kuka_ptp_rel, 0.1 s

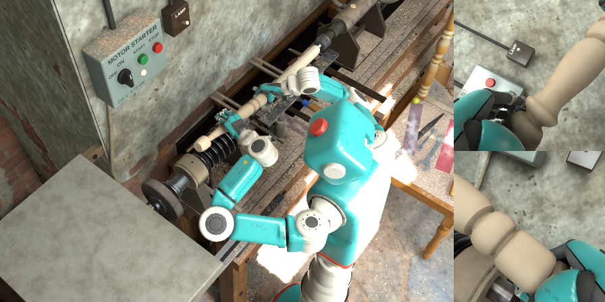R joints 64 45 -27 120 64 -81 61, 380 -92 267, 16 56 -81, 98 2 21, 0, tips 11 28 78, 14 33 80, 4 29 78, -8 28 78, -17 35 71. L joints 94 41 -60 132 36 -86 58, 374 47 321, 66 -7 -75, -70 31 -64, 50, tips 10 -1 82, 14 -61 83, 3 -61 83, -8 -61 80, -19 -63 71. Torso joints 383. Camera -184 698 1409, 38 -44 -81, -77 -63 -2

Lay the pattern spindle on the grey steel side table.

R: SET_index({index_x 0.0, index_y 0.9, index_z 0.3})
R: SET_ring({ring_x 0.0, ring_y -0.8, ring_z -1.0})
L: PTP_REL {A1 -0.19, A2 0.02, A3 -0.12, A4 -0.02, A5 -0.25, A6 0.15, A7 0.03}
L: GRIP(41.6)
L: SET_middle({middle_x 0.0, middle_y 1.7, middle_z 0.0})
L: SET_ring({ring_x 0.0, ring_y 1.7, ring_z 0.0})
L: SET_little({little_x 0.5, little_y -1.8, little_z 0.0})
